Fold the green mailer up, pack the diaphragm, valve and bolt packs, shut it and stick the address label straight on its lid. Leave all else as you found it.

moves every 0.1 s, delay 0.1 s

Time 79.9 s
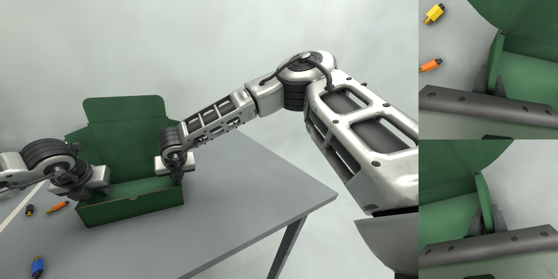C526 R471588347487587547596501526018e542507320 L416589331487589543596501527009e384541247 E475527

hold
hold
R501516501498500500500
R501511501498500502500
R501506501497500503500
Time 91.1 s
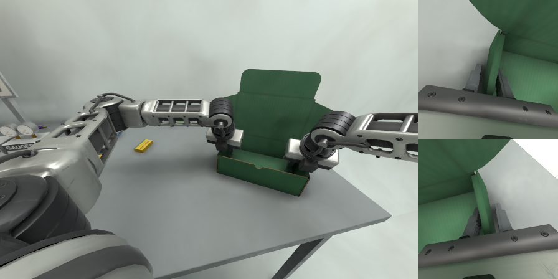C533 R571585334517589542592501461028e592514249 L517586356518589542592499461028e435538334 E536533

R495478487 L494481487
R492459480 L492460481
R490450477 L491451477
R488457479500500500505 L487457482501498500505
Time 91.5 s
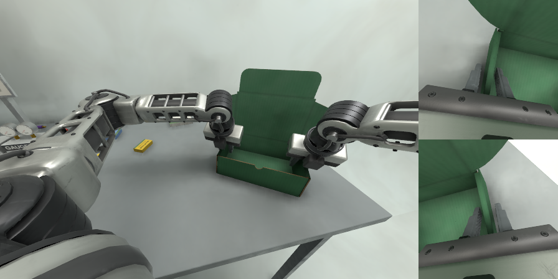C533 R569574327518589543592500461028e593505242 L515575350518589542592500461028e433534334 E536533

R483470485497502501500 L480469493502494500500
R474480489495503503510 L471476504504490500507
R464483490493505504500 L461477512506487500500
R457485487491506505511e476487512 L456479519507486500505
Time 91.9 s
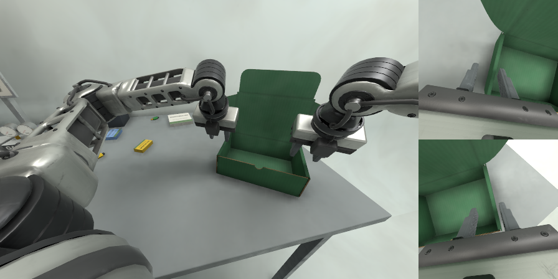C533 R561562322517590539591501459043e591500241 L507563347515587546595500468040e429531332 E536533

R453491485490506505500e473490514 L456487529506487499500
R453501485490507505510e474496516 L459495539505489499504
R454509486491507505500e475501518 L463500545505491499500
R458514486491506505505e477504517 L467502547505493499503
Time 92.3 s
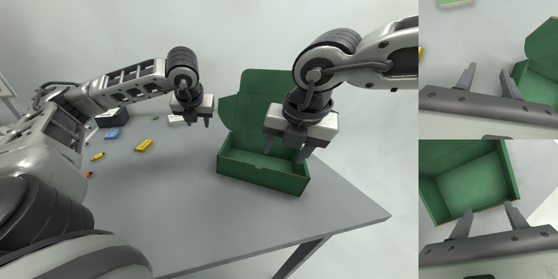C533 R542558316513596525587501450064e581496247 L489556359507583556599501486049e416531325 E536533

R466516489493505504500 L469503548504494499500
R476514493495503502500 L471505550503495499500
R489508496 L474507552503495500500
L477508553503496500503
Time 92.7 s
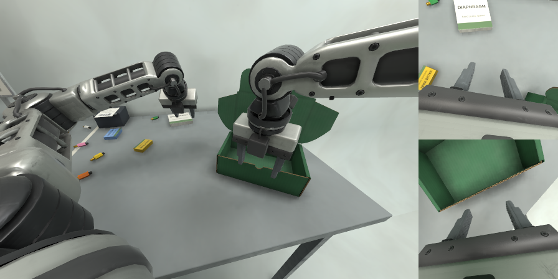C533 R528564311510598514583500444069e572497253 L475558380503580560600500496052e409534321 E536533

R501500500 L479509553503497499500
L480511554503498499500e509499506
L482514555502498500500
L485514555502499500500
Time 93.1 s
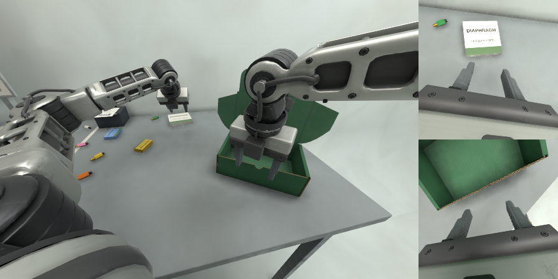C533 R527565311510599514583500444069e572498253 L464562405500577563600499501055e413534324 E536533

L487516555
L488516552
L492514543501500499500
L495510530
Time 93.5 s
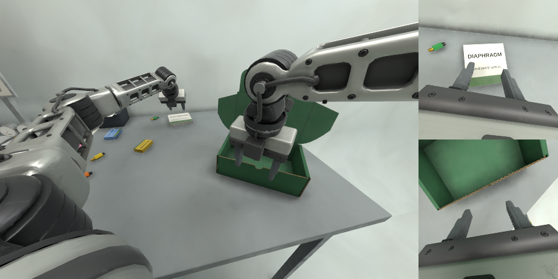C533 R527565311510599514583500444069e572498253 L459568425499577564600499502055e422535329 E536533

L499505515501500500500
hold
hold
hold
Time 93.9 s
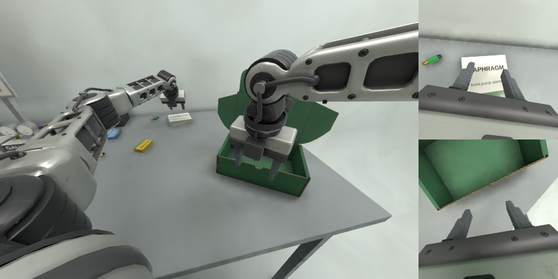C533 R527565311510599514583500444069e572498253 L457571433499576565600499502055e428536332 E536533

hold
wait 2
R500500499
hold
hold
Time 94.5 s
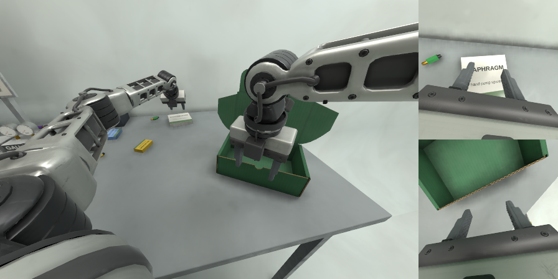C533 R527565311510599514583500444069e572498253 L457571433499576565600499502055e428536332 E536533

hold
L502513507
L504525513500500501500
L505528512
L502521506
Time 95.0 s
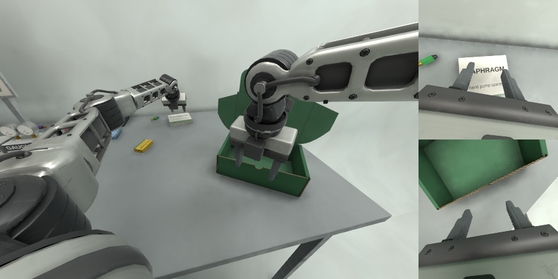C533 R527565311510599514583500444069e572498253 L458576436499576565600499503055e432538334 E536533

L500516502
L500513500
hold
L501508498498501500500
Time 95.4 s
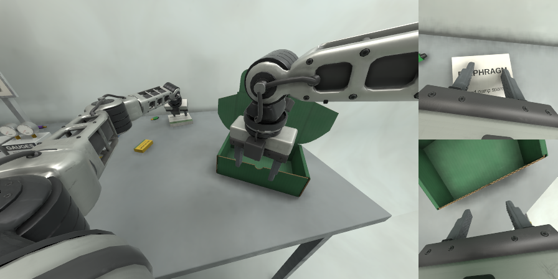C533 R527565311510599514583500444069e572498254 L459583438499575566600500502055e434540335 E536533

L503508490496502500500
L507508480495504500500
L509509469494506501500
L511509462493507501500
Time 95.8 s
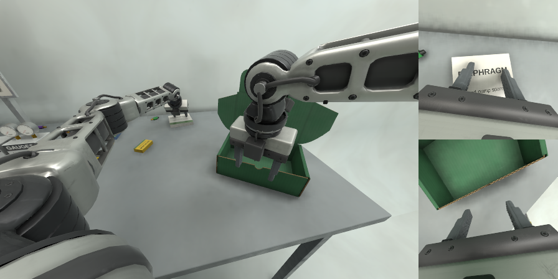C533 R527565311510599514583500444069e572498254 L461583433501577564600500499055e428540332 E536533

L511509458492508501500
L511509458492508501500
L511509458492508501500
L511509458492508501500
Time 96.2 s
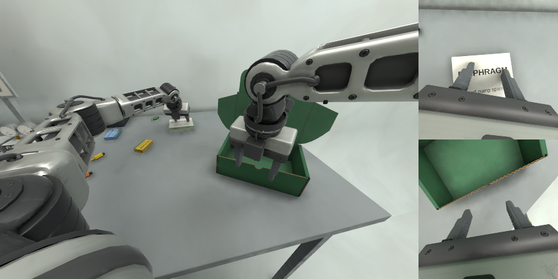C533 R527565311510599514583500444069e572498254 L465583419506581558599500489055e419539328 E536533

L511509457491508502500
L510509457491509502500
L510509457492509502500
L510509457492508502500
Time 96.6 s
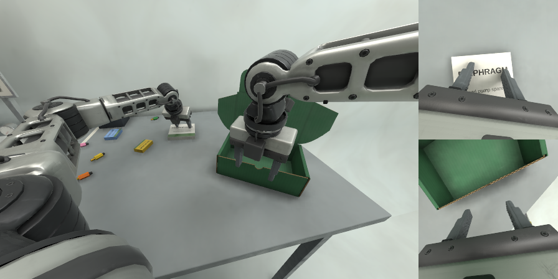C533 R527565311510599514583500444069e572498253 L470583400512586550597500476055e410538322 E536533

L510509457492508502500
L509509457492508503500
L508509456492508503500
L508509456492508503500
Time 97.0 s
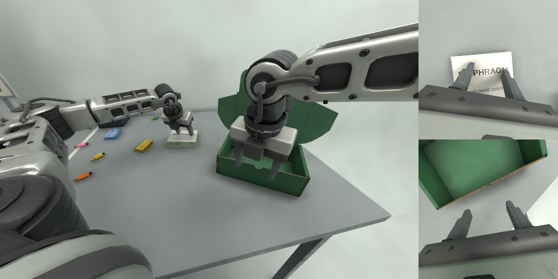C533 R527565311510599514583500444069e572498253 L474583383515590541594500466055e406537318 E536533

L507509456492508503500
L507509456492509503500
L506509456493509504500
L506509455493508504500
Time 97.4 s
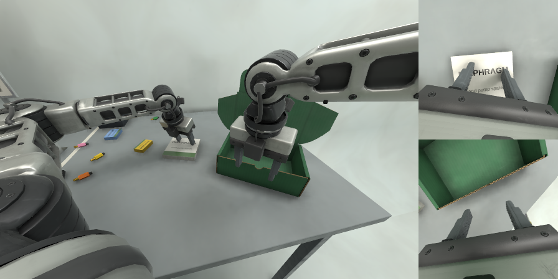C533 R527565311510599514583500444069e572498253 L477583368516593534590500457055e403537316 E536533

L505509455493508504500
L504509455493508504500
L503509456493508504500
L503509458493508504500
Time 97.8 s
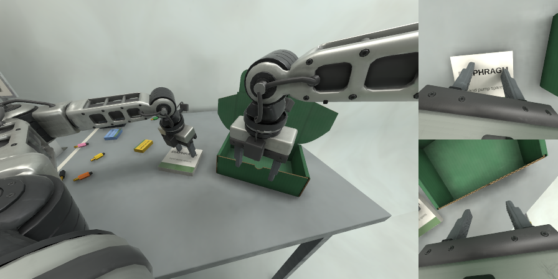C533 R527565311510599514583500444069e572498254 L479583348516596524584500446054e401537314 E536533

L502509463494507504500
L501509469495506504500
L500509482
L499506493
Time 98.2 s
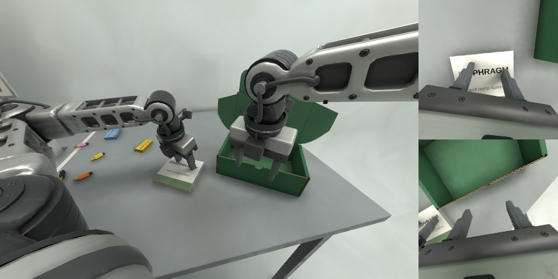C533 R527565311510599514583500444069e572498254 L480584334514597518579500439054e402536314 E536533

L499494497
L499479498
L500467500
R500500500 L500467500
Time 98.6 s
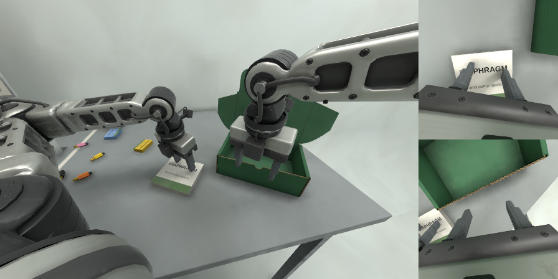C533 R527565311510599514583500444069e572498253 L480578333513598517579500438055e403536315 E536533

L500479500
hold
hold
hold
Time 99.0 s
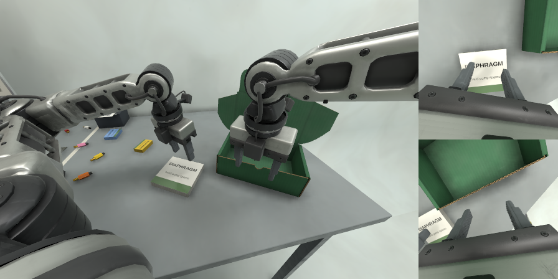C533 R527565311510599514583500444069e572498253 L480571333513598516579500438055e404535316 E536533

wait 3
L499501499
hold
L500500500
hold
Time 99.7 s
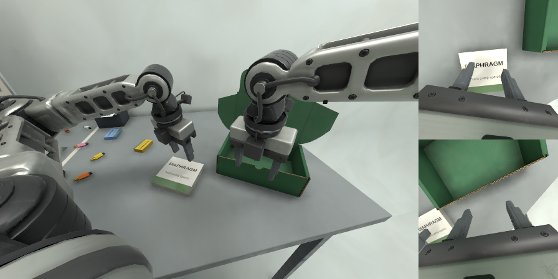C533 R527565311510599514583500444069e572498253 L480571333513598516579500438055e404535316 E536533

B500500501
B500500511
B500500528
L499500500 B500500545
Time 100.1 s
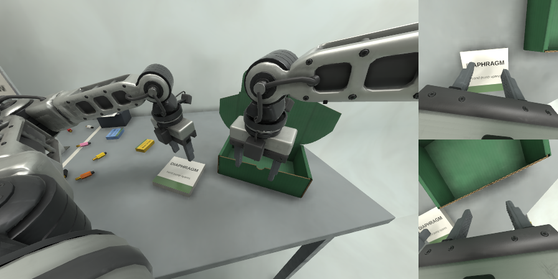C533 R527565311509599514583500444069e572498253 L480571333513598516579500438055e403535316 E536533

R499500500 L498500500 B500500556
R499500500 B500500560
B500500555
B500500543
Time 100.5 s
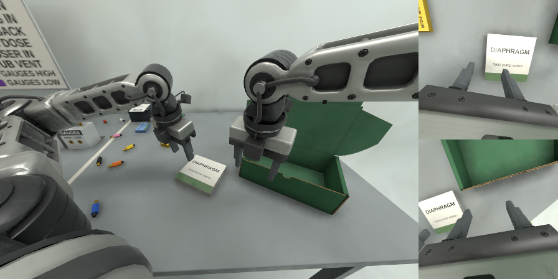C533 R527565311510599514583500444069e573498252 L480571333513598516579500438055e405535318 E536533

B500500524
L501501500
R502500500
L501500500
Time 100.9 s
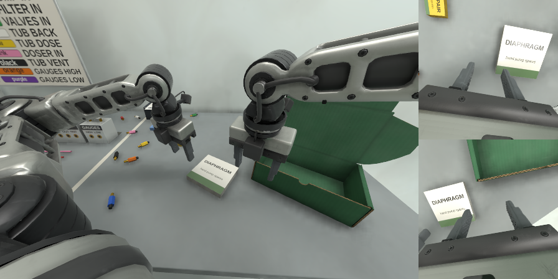C533 R527565311510599514583500444069e572498253 L480571333513598517579500438055e403535316 E536533

hold
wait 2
E492500
E470501
E444501
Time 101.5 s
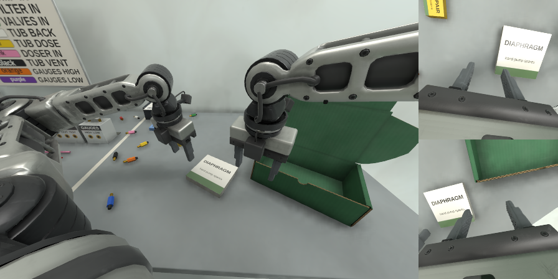C533 R527565311510599514583500444069e572498254 L479571333513598517579500439055e403535316 E536533

E428501
E435501
hold
hold
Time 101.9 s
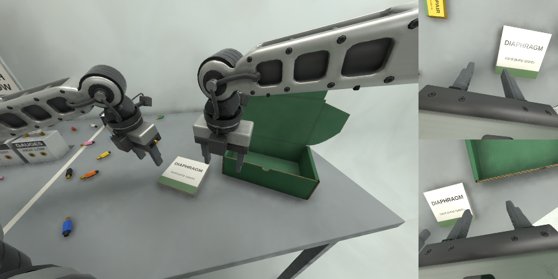C533 R503565315505599516595500469069e562498273 L451571324508598519593500463055e383535286 E520534

hold
hold
hold
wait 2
R500513501 L493507513499498500510
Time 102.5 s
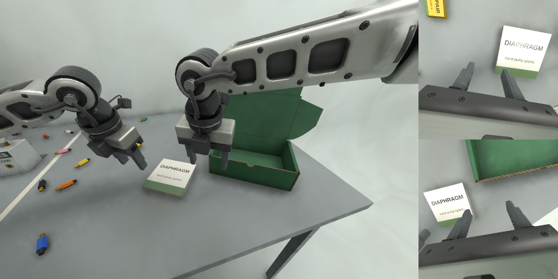C533 R499565315505599516596500473069e560498275 L447571322507598520594500467055e380535281 E518534

R500526501 L486514526498495501515
R499535502500499500500 L485520527497495501500
R499535502 L489522520498496501500
R499532500 L494524511
